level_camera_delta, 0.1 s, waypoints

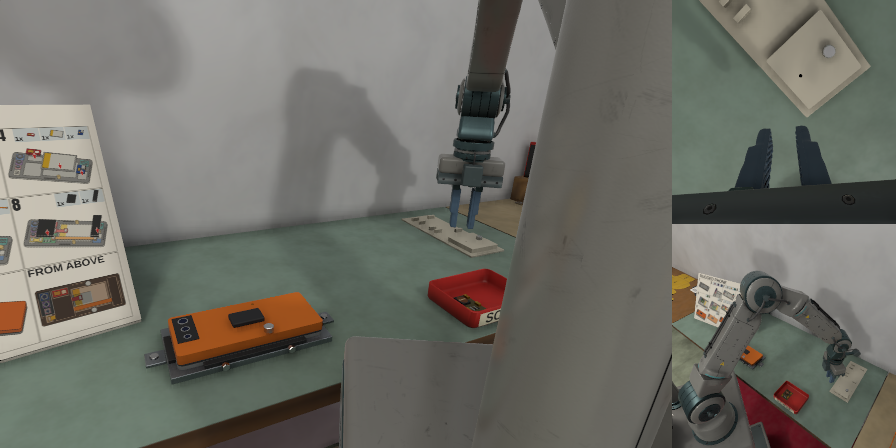R 252 254 748, 1 100 -1, 99 -1 -16, 20. Base. Camera 325, 2 34 94, 100 -5 0

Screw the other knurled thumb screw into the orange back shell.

R525506525500497500500 B500500500
